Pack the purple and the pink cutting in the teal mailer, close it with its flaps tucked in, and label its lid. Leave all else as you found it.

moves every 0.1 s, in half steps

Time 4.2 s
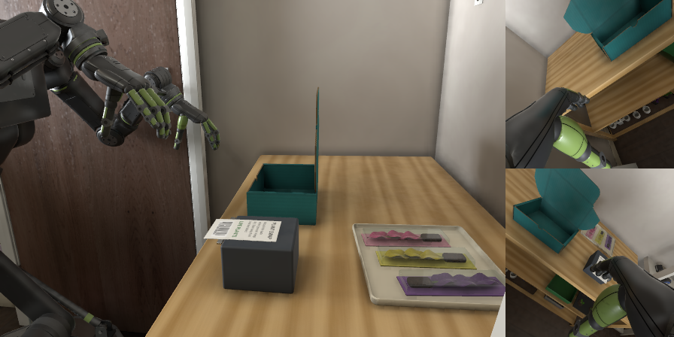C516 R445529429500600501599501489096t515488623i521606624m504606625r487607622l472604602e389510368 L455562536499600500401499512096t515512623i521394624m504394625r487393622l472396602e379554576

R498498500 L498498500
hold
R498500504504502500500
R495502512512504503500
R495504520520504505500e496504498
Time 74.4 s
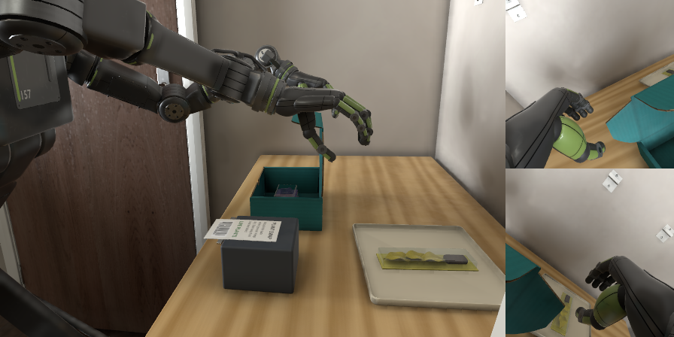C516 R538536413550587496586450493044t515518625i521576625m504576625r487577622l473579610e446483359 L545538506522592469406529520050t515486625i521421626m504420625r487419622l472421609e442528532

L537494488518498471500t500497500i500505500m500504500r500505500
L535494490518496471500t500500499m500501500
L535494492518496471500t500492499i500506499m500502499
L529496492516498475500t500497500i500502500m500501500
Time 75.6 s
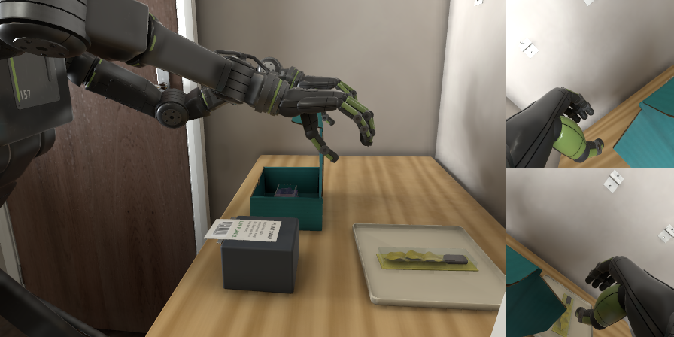C516 R540537415550587497587450495044t515518625i521576625m504576625r487577622l473579609e447483360 L555538503548586487417550523044t515482624i521424625m504423625r487423622l472421609e442531527

R512514529500492500500 L475510483
R493506524 L477504483
R481498521 L475500486
R475496519 L471496488
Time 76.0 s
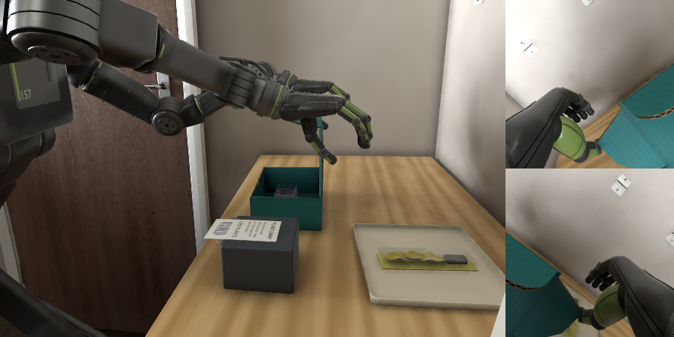C516 R539539420550587498587450497044t514518625i521576625m504576625r487577622l473579610e448485363 L550540500549586488416550521044t515482624i521424625m504423625r487423622l472421609e438537527

R471496518e500494502 L467496490
R465496522e500492502 L463496488t501500501
R462494526e500494502 L459496486t503500501
R464494530t506500500e504498508 L459496480498500502500t506499501
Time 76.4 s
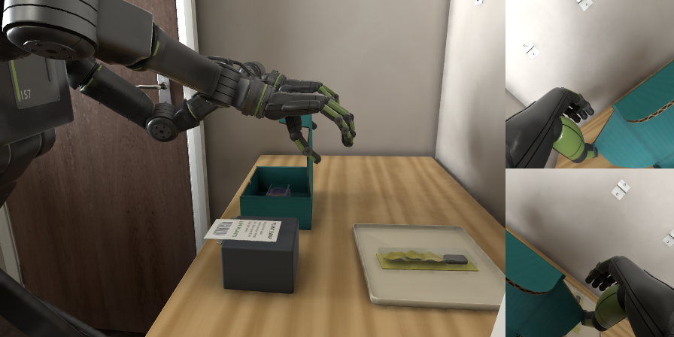C516 R533538423550587498587450497045t507516624i521576625m504576625r487577622l473579610e448484362 L543539499549586488416550521046t507484624i521424625m504423625r487423622l472421609e434541529

R470496534502498506500t509501500e505492514 L464496472500502508500t510498501
R478498539503496512500t512502500 L472498466501504512500t513498501
R488500537505492514500t510502500 L480502467499510514500t511498500
R496500536507484514500t507501500 L486500465497516514500t508498500
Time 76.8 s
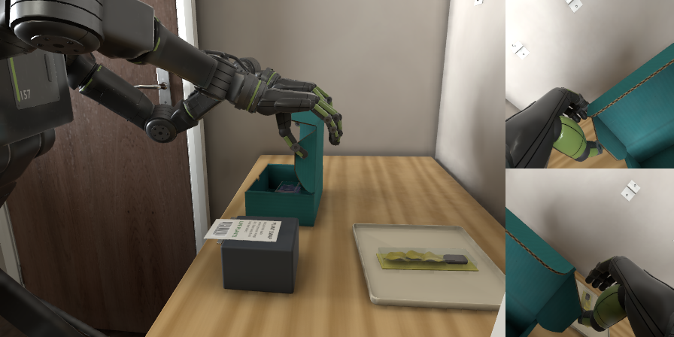C516 R529539429544590501590456500045t515517624i521576625m504576625r487577622l473579610e449483364 L538540494542590487414544525045t516483625i520424625m504423625r487423622l472421609e433542529

R500500536508476508500t506501501 L490500463493524512500t505498500
R500498536508472502500t505502501 L492502461494528508500t502498500i501501500
R500500526508474502500 L494500472494526504500i501501500
R501500518508480502500t502502500 L495498480494522502500t500497500
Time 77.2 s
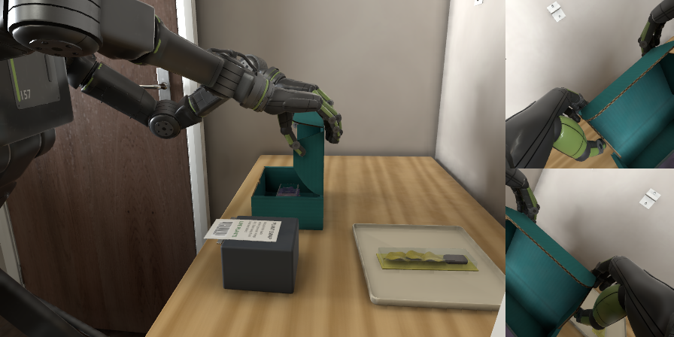C516 R529539437538591515590460516045t518516625i521576625m504576625r487577622l473579610e448483364 L536540486532591475418540540045t518483625i521423625m504423625r487423622l472421609e436539528

R501500514508482500500t501503500e498500496 L497498484492520502500
R501500512506482500500t500503500e498502496 L497498486494518502500t500497499
R500498508504488500500e500500500 L497498490496512502500t500497499
Rt500503499 Lt499497499
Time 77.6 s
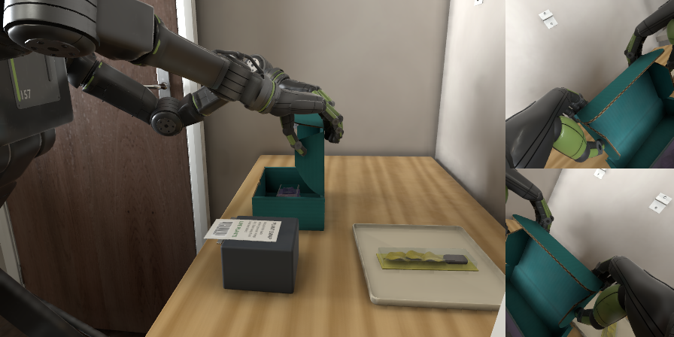C516 R529540440536591522588460524044t517517625i521576625m504576625r487577622l473579610e448483362 L536541484528591468422540547045t517484624i521423625m504423625r487423622l472421609e438537528

L496496498i501502500
hold
Rt501502500 Lt500496500
hold
R496498500t501503500 L496500500500500498500
